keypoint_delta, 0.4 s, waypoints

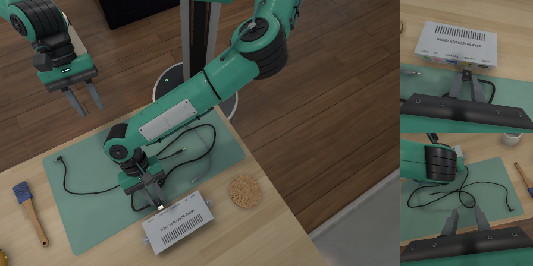R -257 511 273, 26 81 -52, -90 0 -44, 36. L -101 669 70, 30 79 -53, -87 1 -49, 19. Camera 706, 4 93 38, 100 -4 0

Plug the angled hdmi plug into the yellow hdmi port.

R500500500 L503500497516500509483501490
